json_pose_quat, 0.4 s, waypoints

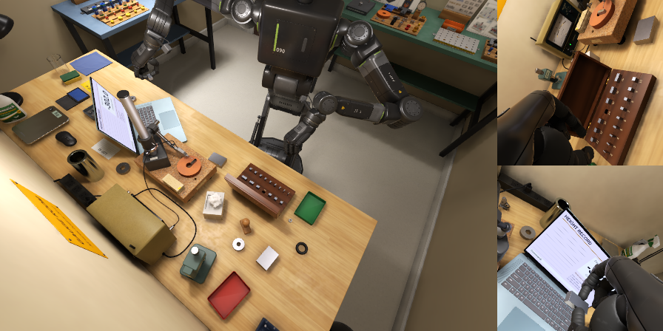R 344 -516 1078, -11 -7 -99, 78 -62 -5, 3, tips 17 33 107, 19 59 108, 7 45 66, -10 42 58, -21 41 53. L 399 141 973, 18 19 -97, -72 70 0, 6, tips 15 -32 124, 16 -62 126, 7 -44 74, -10 -40 66, -21 -40 59. Base. Camera 977 143 1712, -51 -16 -84, -36 93 4
{"right": {"position": [0.344, -0.516, 1.078], "rotation": [0.006, 0.899, 0.433, -0.065], "gripper": 0.003, "thumb": [0.017, 0.033, 0.107], "index": [0.019, 0.059, 0.108], "middle": [0.007, 0.045, 0.066], "ring": [-0.010, 0.042, 0.058], "little": [-0.021, 0.041, 0.053]}, "left": {"position": [0.399, 0.141, 0.973], "rotation": [0.120, -0.385, 0.914, 0.051], "gripper": 0.006, "thumb": [0.015, -0.032, 0.124], "index": [0.016, -0.062, 0.126], "middle": [0.007, -0.044, 0.074], "ring": [-0.010, -0.040, 0.066], "little": [-0.021, -0.040, 0.059]}, "base": [0.000, 0.000, 0.000]}

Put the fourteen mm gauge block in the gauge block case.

{"right": {"position": [0.351, -0.371, 1.058], "rotation": [-0.132, 0.880, 0.452, 0.064], "gripper": 0.000, "thumb": [0.018, 0.036, 0.106], "index": [0.019, 0.056, 0.106], "middle": [0.007, 0.044, 0.066], "ring": [-0.010, 0.042, 0.059], "little": [-0.021, 0.041, 0.054]}, "left": {"position": [0.393, 0.106, 0.983], "rotation": [0.073, -0.183, 0.979, 0.040], "gripper": 0.010, "thumb": [0.015, -0.029, 0.124], "index": [0.016, -0.065, 0.126], "middle": [0.006, -0.044, 0.074]}}
